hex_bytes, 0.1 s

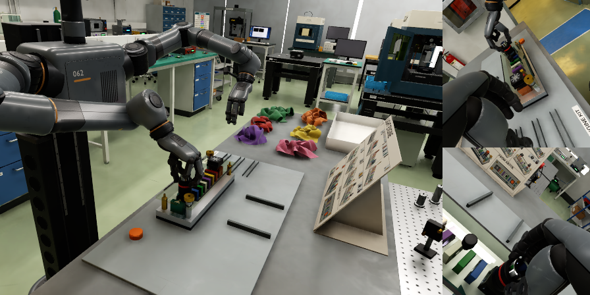R -68 424 736, 0 100 0, 95 0 -31, 28, tips 12 24 123, 26 69 125, 6 69 124, -14 42 56. L 72 357 1094, 0 100 0, 28 0 96, 38, tips 17 -19 123, 26 -74 124, 6 -74 125, -13 -40 67. Base. Camera 545, 3 40 92, 100 -7 0

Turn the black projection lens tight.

8008008007FD80480EDC88008008008008008008008008008008008008008008008008008009B5800800800800800800800800800800800800800800800
